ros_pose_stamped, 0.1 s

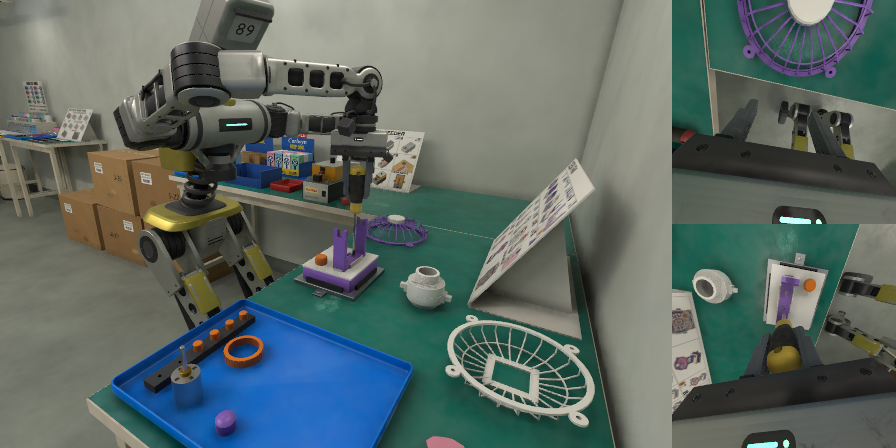R 503 -51 206, 0 0 -100, -92 -38 0, 33. L 357 265 98, 0 0 -100, -1 -100 0, 70. Base. Camera 819 -695 375, -47 82 -33, 86 50 3
right_pose: {position: {x: 0.5029, y: -0.0514, z: 0.2059}, orientation: {x: -0.831, y: 0.556, z: 0.001, w: 0.001}}
right_gripper: {position: 0.0327}
left_pose: {position: {x: 0.3571, y: 0.2645, z: 0.0982}, orientation: {x: -1.000, y: 0.004, z: -0.002, w: 0.001}}
left_gripper: {position: 0.0700}
base: {forward: 0.0000, left: 0.0000, turn_left: 0.000}

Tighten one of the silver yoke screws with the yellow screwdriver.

right_pose: {position: {x: 0.5021, y: -0.0502, z: 0.2039}, orientation: {x: -0.685, y: 0.729, z: 0.001, w: 0.002}}
right_gripper: {position: 0.0000}
left_pose: {position: {x: 0.3574, y: 0.2643, z: 0.0982}, orientation: {x: -1.000, y: 0.004, z: -0.002, w: 0.001}}
base: {forward: 0.0002, left: 0.0000, turn_left: 0.000}
